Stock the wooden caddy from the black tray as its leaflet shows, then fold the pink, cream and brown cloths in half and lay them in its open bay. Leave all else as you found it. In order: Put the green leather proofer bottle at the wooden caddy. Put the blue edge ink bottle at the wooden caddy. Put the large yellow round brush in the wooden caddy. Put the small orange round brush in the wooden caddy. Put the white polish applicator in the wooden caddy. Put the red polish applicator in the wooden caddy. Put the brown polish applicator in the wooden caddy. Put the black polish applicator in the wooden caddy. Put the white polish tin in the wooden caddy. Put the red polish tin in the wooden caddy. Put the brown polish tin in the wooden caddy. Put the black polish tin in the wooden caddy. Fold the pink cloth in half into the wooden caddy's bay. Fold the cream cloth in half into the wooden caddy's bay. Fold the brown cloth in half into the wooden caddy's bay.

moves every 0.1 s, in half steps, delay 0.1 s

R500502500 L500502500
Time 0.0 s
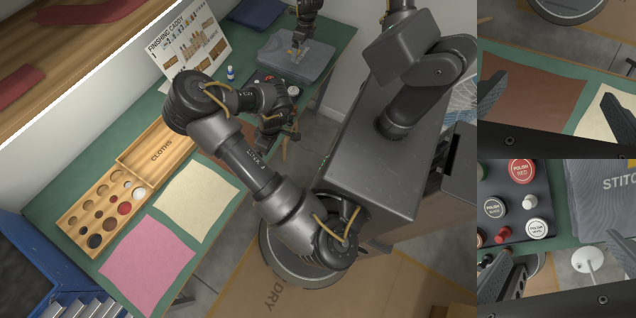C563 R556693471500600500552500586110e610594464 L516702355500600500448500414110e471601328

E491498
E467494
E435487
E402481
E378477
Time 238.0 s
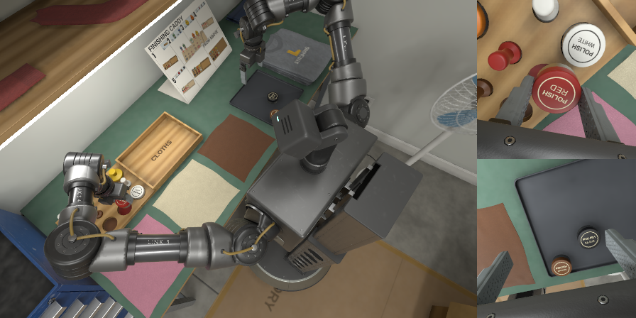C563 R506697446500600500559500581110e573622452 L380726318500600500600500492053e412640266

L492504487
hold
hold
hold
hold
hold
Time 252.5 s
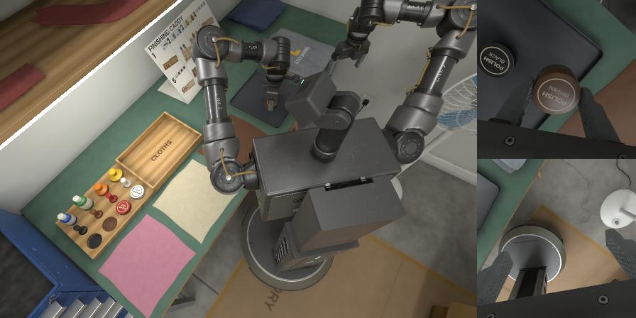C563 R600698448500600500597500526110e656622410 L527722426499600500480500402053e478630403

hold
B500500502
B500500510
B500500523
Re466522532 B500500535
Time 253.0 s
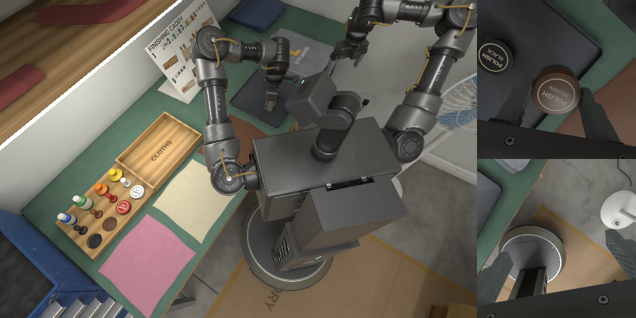C563 R594698449500600500595500530110e652622413 L522722424499600500485500401053e475630400

R499502498 L497502499 B500500546
R499504498 B500500555
L501500497 B500500563
R501500497 L503498497500498500500 B500500569
L501500497 B500500573
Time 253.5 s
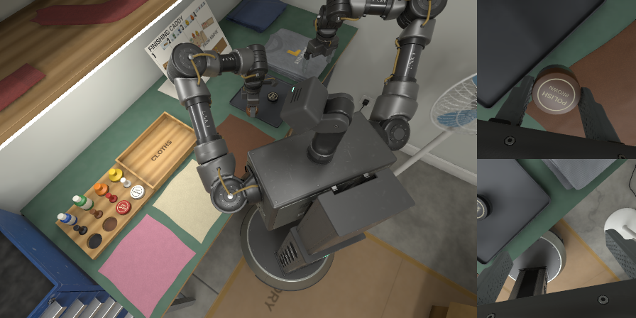C563 R565698454500600500587500549110e629626434 L500722415499600499506500400053e458630381

B500500575
B500500576
B500500576
B500500571
B500500567
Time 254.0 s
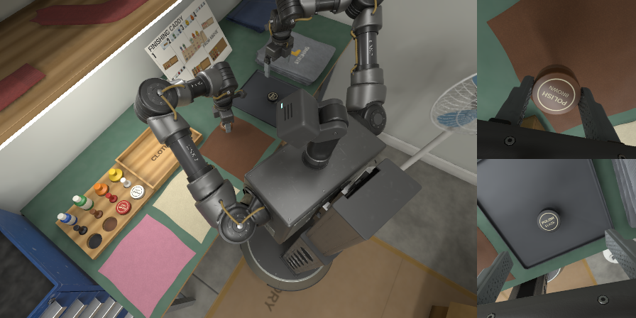C563 R525698451500600500570500571110e591626450 L473722395500600499534499406053e443630350

B500501562
B500501552
B500501543
B500501532
L506500503 B500501520
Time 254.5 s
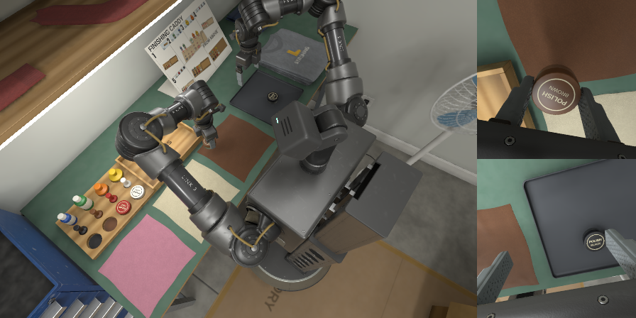C563 R498698443500600500555500584110e565626454 L459722377500600499552500414053e438630328

R506500501 B500501508
R504500499e471462468 L504498501500502500500
hold
hold
R504500499
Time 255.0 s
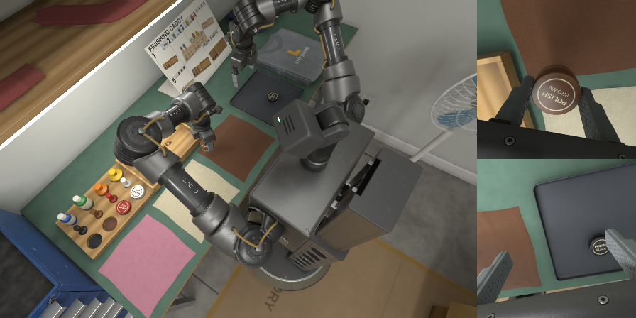C563 R497697442500600500554500584110e563621452 L458722377500600499551500414053e437630326

L504502503
hold
hold
hold
hold
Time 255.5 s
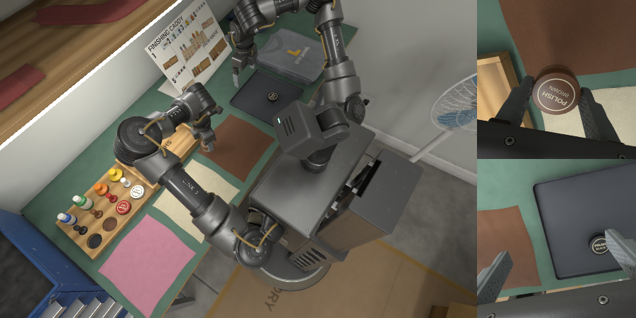C563 R498697442500600500554500584110e563621452 L458722377500600499551499414053e437630327

R504502499 L493500493500498500500 B500500500
L484500485500494500500
L472502473500490500500
L462502465500486500500
L447502454500482500500
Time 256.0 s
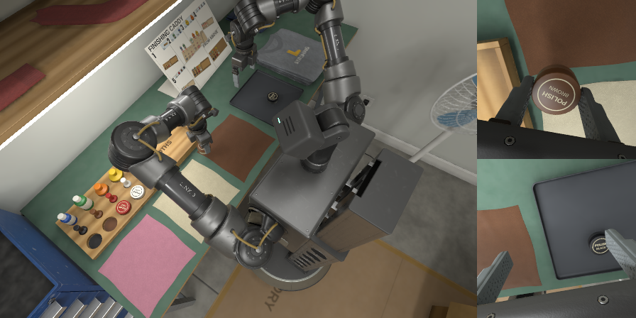C563 R498698442500600500554500584110e563621452 L453722372500600500557499418053e433630321

L438500448500480500500
L430500440500478502500
L426500436500476502500
L425500433500474500500
L423502433500474500500e460512407
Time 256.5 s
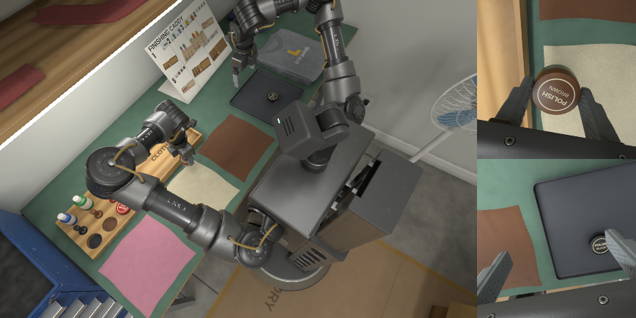C563 R498697442500600500554500584110e564621452 L435722357500600500572500430053e422631303

L422502435500474500500
R504502501 L424500435500474502500
L424500435500474502500
L424500435500474502500
L422500435498474500500
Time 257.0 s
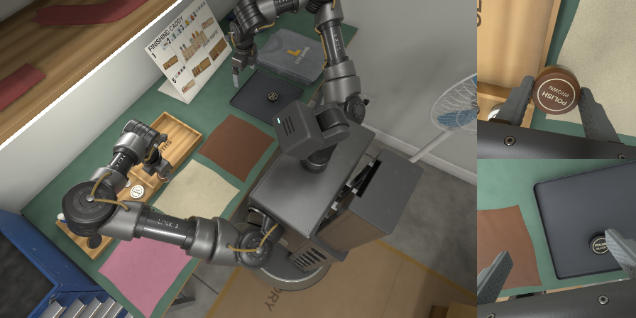C563 R498697442500600500554500584110e564621452 L414723341500600500586500448053e417633283

L424500435500476500500
L422500435500474502500
L424500435500474502500e492518444
L424500435500474502500e494516452
L424502435500472502500e495520458
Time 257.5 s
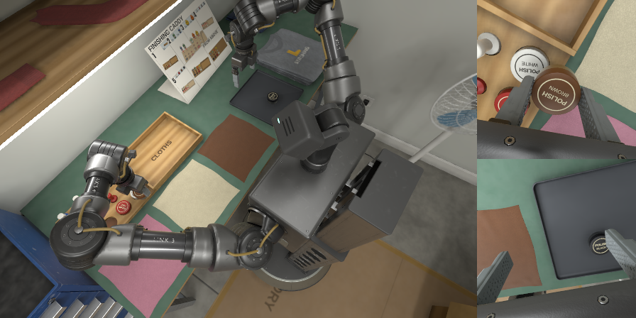C563 R498697442500600500554500584110e564621452 L394723324500600500595500468053e415636268

L426506436500474500500e494524468
L428508436500478500500
L432510441500482502500
L437512444500482502500
L446510450500484502500
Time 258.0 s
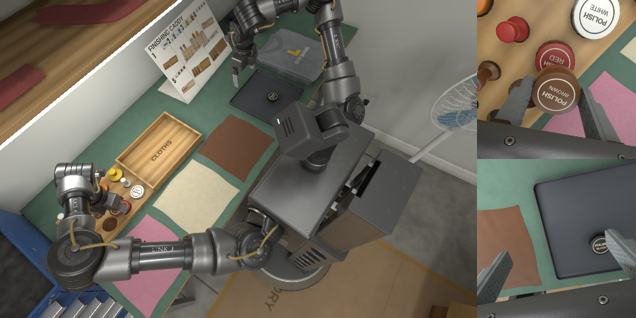C563 R498697442500600500554500584110e564621452 L376725309500600500599500487053e414640261

L457510458500488502500
L469508470500490502500
L482506478500492500500
L492502488
hold
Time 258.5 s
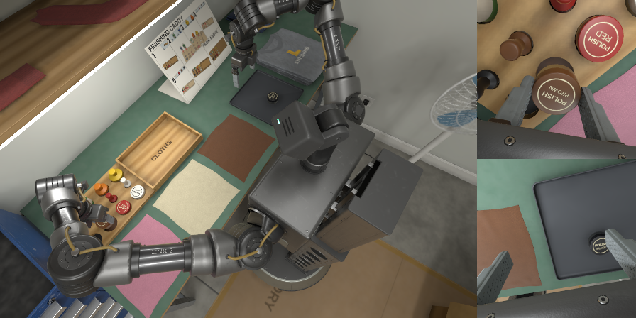C563 R498697442500600500554500584110e564621452 L367727301500600500600500495053e414642259

hold
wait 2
L508500501
L510500502
hold
hold
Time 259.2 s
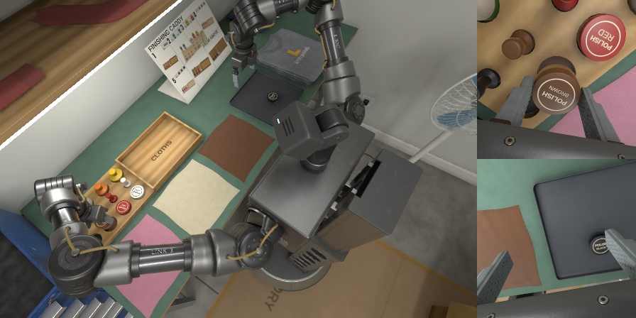C563 R498697442500600500554500584110e564621452 L367726301500600500600500495053e414642259

hold
L506502501
L506508501498500500500
L506512501
L508512501
L508512501
L506512501
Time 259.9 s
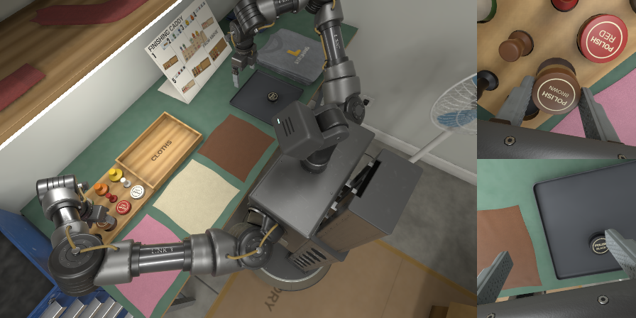C563 R498698442500600500554500584110e564621452 L368728302500600499600500495053e413643260

L506512501
L506512501
L506512499
L506512499
L506512499
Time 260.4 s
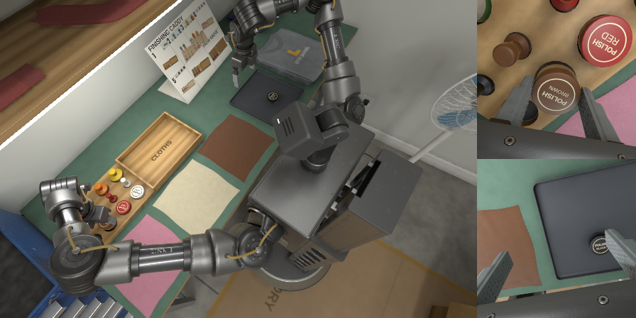C563 R498697442500600500554500584110e564621452 L367731302500600499600500494053e413645260

L506512499
L506512499
L506512501
L506512501
L504510501
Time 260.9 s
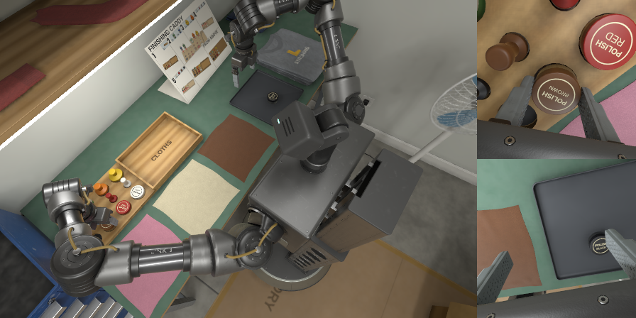C563 R498697442500600500554500584110e564621452 L368735302500600499600500494053e412646260

L506510501
L506512499
L506510499
R504502499 L506500499
hold
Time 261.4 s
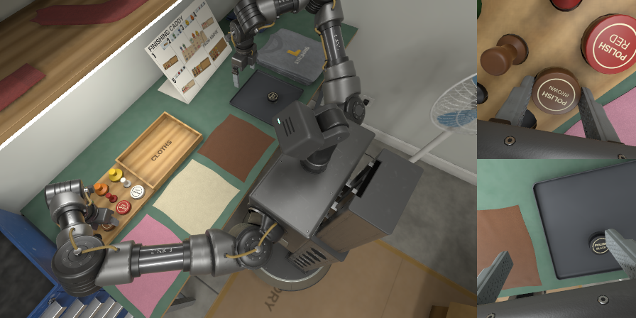C563 R498697442500600500554500584110e564621452 L367736302500600500600500495053e412647260

hold
hold
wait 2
L506500501500500500512
hold
hold
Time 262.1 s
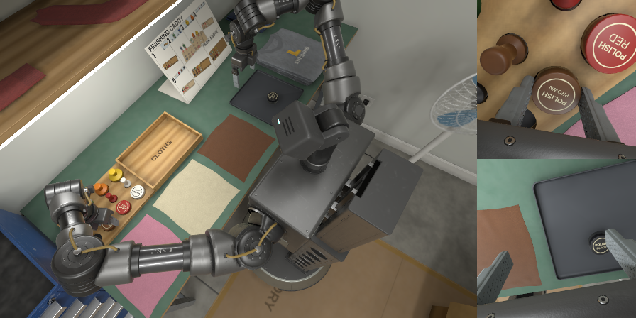C563 R498697442500600500554500584110e564621452 L368736302500600500600500494063e412647259

hold
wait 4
L504500499
hold
hold
L506500499
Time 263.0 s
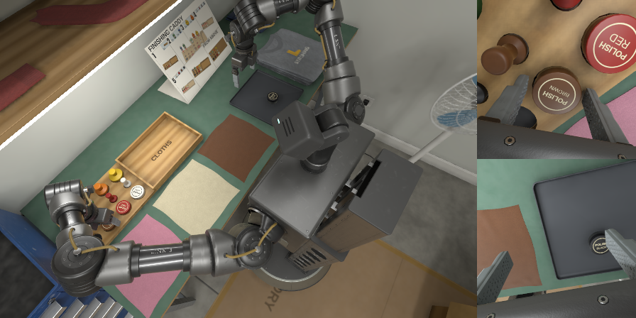C563 R498697442500600500554500584110e564621452 L367736301500600500600500494065e412647259

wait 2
L506490499
L506476501
L506458501
R504502501 L509448506
L525452521500506500500
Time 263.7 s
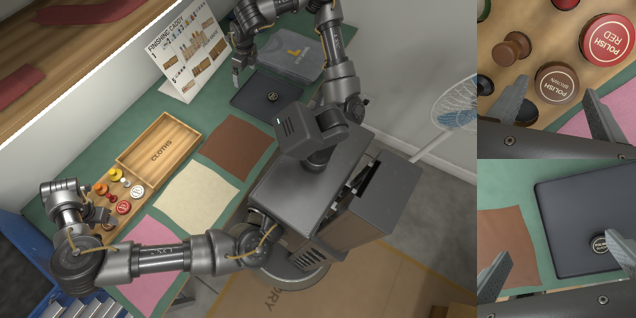C563 R498697442500600500554500584110e563621452 L368729302500600500600500495065e413644259

L541466542500514500500
L558484561500520500500
L568494575500524500500
L575500581500526500500
L576500583500528500500
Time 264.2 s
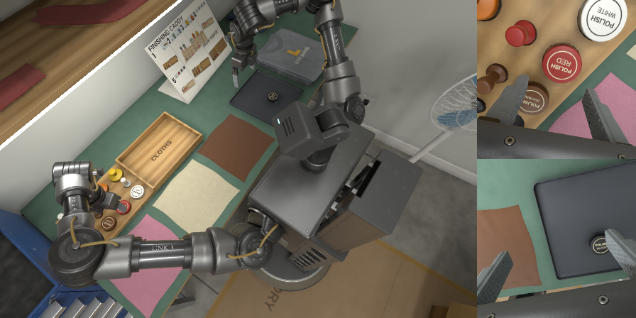C563 R498698442500600500554500584110e563621452 L380724316499600500597501478065e414640265

L576500583500528498500
L576500583500528498500e500496565
L574502583500528498500
L574500583500528500500
L575500581500526500500
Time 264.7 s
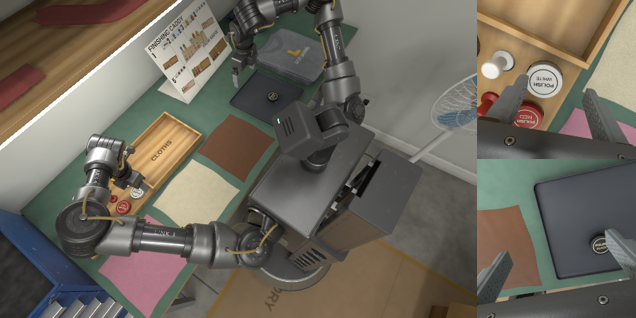C563 R498698442500600500554500584110e563621452 L398724337500600500589500455065e415637280

L575500581500528500503
L573502580500528500500
L574502583500528500500
L574500583500526498500
L574500583500526498500e525500574
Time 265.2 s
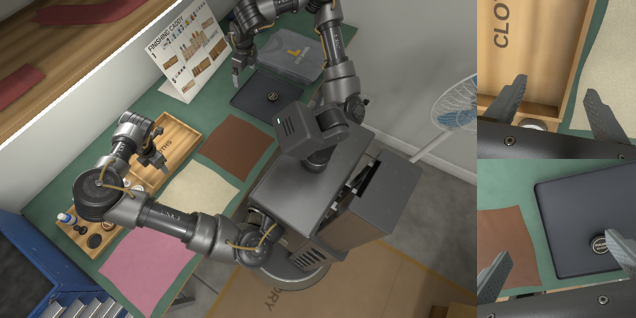C563 R498698442500600500554500584110e563621452 L415724357500600500576500435068e419635300

L574500583500528500500
L574500583500528500500
L574500583502528500500
L573502580502528500500
L568500575500526500500
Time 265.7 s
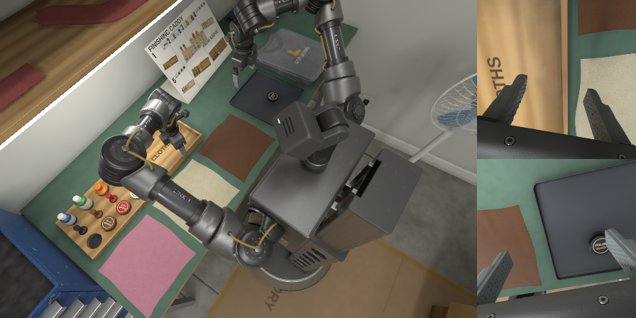C563 R498698442500600500554500584110e563621452 L433724378500600500558500419068e430634320

L564500571500524500500
L558500563500520500500
L548502551502516500500
L536502539502512500500
L526500527500510500500
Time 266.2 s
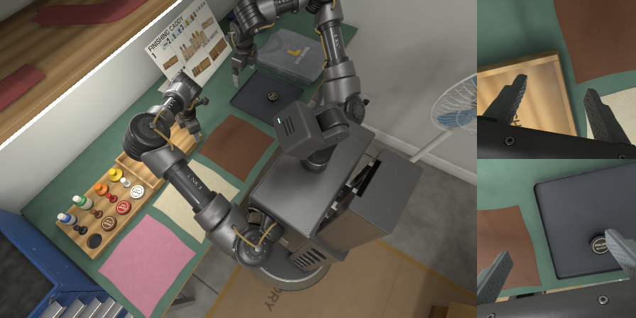C563 R498698442500600500554500584110e563621452 L445724392500600500544500410068e441635334

L516500513500506500500
L507500505
hold
hold
hold
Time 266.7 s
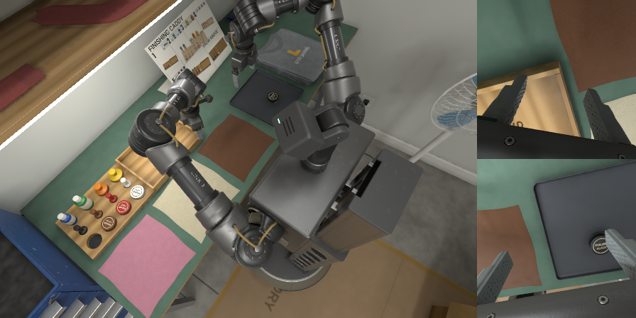C563 R498698442500600500554500584110e563621452 L447724394500600500542500409068e442635336

hold
L502502500
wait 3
B500500497
B500500489
B500500478
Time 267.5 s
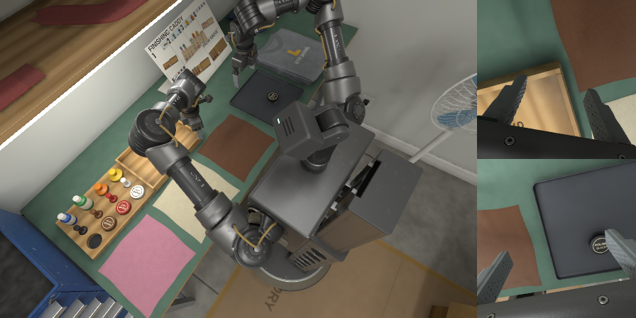C563 R499697443500600500555500583110e565621452 L447724395500600500541500409068e443636337

R508502503e463520504 B500500466
R511504506e463518505 L509500505 B500500455
Re462506496 B501500446
L507502507 B501500438
B501500432
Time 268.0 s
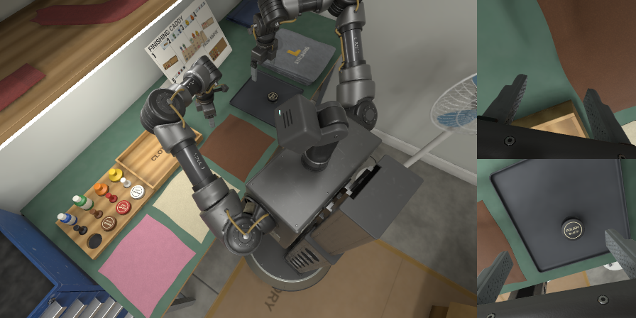C563 R524698451500600500569500572110e591625450 L465724414500600500524500403068e450636358

R504500498 B501500427
B501500424
L506500501 B500500424
B500500423
B500500427
